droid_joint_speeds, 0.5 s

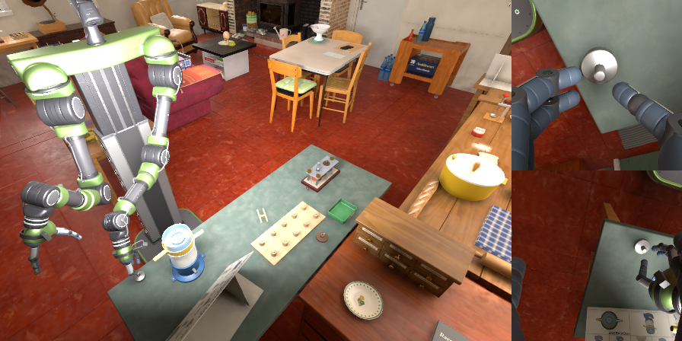R joints 34 9 133 -23 -107 -158, 385 -479 1066, 0 0 -100, -34 94 0, 126, tips 0 -75 145, 12 74 147, -12 74 146. L joints -57 36 51 -24 -54 -140, 464 -307 845, -1 0 -100, 90 -43 -1, 28, tips 0 23 145, 12 -22 147, -12 -22 146. Torso joints 666. Base. Camera 1253 -320 1875, -55 51 -66, 70 72 -3

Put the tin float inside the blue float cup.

[0.00, 0.00, 0.00, 0.00, 0.00, 0.00, 0.00, 0.000, 0.000, 0.000, 0.000, 0.000, 0.000, 0.000, 0.000, 0.000, 0.01, 0.05, -0.19, 0.06, 0.20, -0.13, 0.78, 0.000, 0.000, 0.000, 0.000, 0.000, 0.000, 0.000, 0.000, 0.000, 0.000, 0.000, 0.000, 0.000]
